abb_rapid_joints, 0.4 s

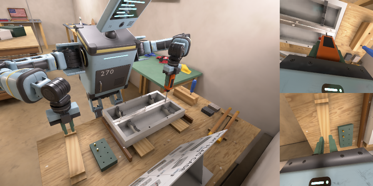R joints 123 75 -101 117 -86 89 -138, 410 -382 158, 1 0 -100, 0 100 0, 17. L joints 134 51 -101 117 106 -90 65, 419 226 232, 1 0 -100, -1 100 0, 42. Torso joints 457. Base. Camera 918 -407 643, -66 53 -54, 59 80 6
T_ROB_R: MoveAbsJ [123.3,74.6,-101.1,116.9,-86.4,89.4,-138.0], vmax, fine, tool0;
T_ROB_R: g_MoveTo 16.9;
T_ROB_L: MoveAbsJ [133.6,51.0,-101.1,117.2,106.0,-89.8,65.2], vmax, fine, tool0;
T_ROB_L: g_MoveTo 41.8;
Set_torso [457.2];
Set_base [0.0,0.0,0.0];

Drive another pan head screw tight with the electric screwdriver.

T_ROB_R: MoveAbsJ [123.4,74.4,-101.1,116.7,-86.3,89.4,-138.0], vmax, fine, tool0;
T_ROB_L: MoveAbsJ [132.7,51.3,-101.6,117.3,105.1,-88.7,64.8], vmax, fine, tool0;
T_ROB_L: g_MoveTo 31.9;
Set_base [0.0,0.1,0.0];
